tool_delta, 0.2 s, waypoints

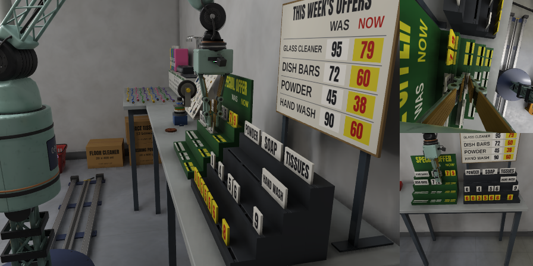R 43 255 1108, 0 100 0, -98 0 -21, 12. Camera 1245, 0 26 96, 100 0 0

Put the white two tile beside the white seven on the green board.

R500500501500500500508
